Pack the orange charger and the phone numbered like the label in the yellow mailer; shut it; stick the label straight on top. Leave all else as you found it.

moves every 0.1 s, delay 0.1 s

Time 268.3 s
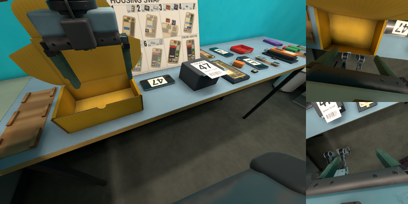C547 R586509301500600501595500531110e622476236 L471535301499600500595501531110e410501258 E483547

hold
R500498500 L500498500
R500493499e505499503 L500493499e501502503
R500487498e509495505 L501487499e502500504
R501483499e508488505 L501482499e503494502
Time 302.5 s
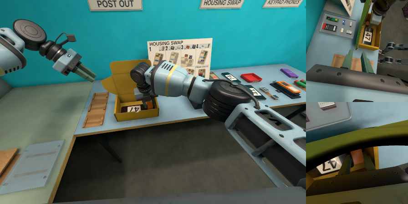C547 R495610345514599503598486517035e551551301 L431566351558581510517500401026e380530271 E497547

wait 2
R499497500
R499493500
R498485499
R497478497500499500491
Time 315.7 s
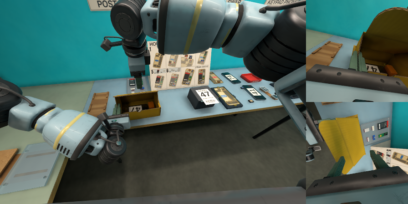C547 R484560340495596529484471594076e559514298 L457591332483510598599499517002e405541288 E497547

R501500501500500500500
R500500501
R500500500
R500501499
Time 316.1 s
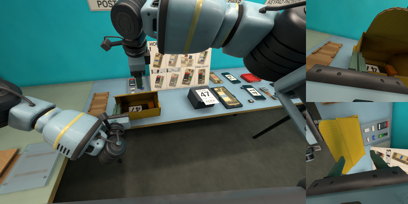C547 R484560341495596529483471594076e559514298 L457591332483510598598499517002e405541288 E497547

R502503497499500500500
R505508495497499500500
R506516491494498499500e506506502
R506524488492498498500e503509503
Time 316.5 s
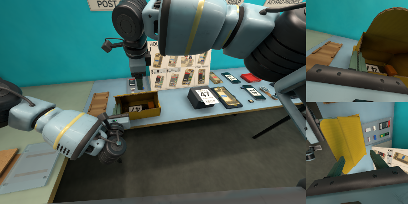C547 R485563339495596526482474595076e561515298 L457591332483510598598499517002e405541288 E497547

R504530491490499498500e499514504
R503534497487500497509
R501536504485500497500 L500500501499500500500
R499534509484500497510
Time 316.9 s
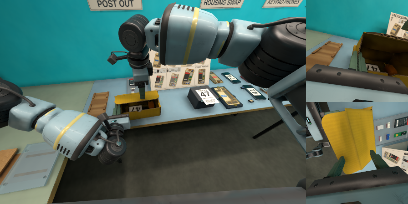C547 R487574336498600508481492598085e557523300 L457591331483510598599500517002e405541288 E497547

R498528511485500497500
R498522511487499497500
R499515508492500498500
R499509505497500499500 L500499500500500499510
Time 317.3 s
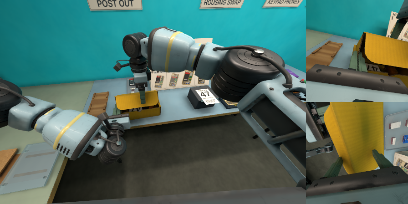C547 R486584339502599487480513597090e547531300 L457591332483510598598500517002e405541288 E497547

hold
R500505501500500500500
R500504501
hold
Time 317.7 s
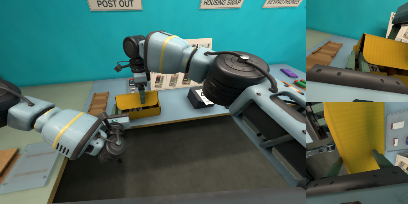C547 R486586340503599484480516597090e544532300 L457591332483511598598500517012e404541288 E497547

L500500497
L500500492498499500526e497506498
L500499486496498500500e492512496
R500504502 L497498481495497499500e489514494
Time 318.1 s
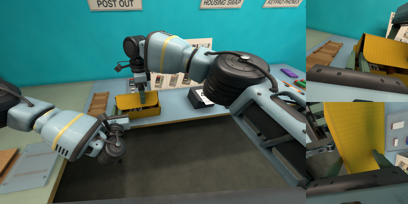C547 R486586340503599484480516597090e544532300 L457591330482512598598500518017e404542288 E497547

R500505503 L491495480493495498500
R499506505501500500492 L483493483490493497500
R499507507503500500500 L477493489487493497500
R499508507504500500492 L475492496486494496492
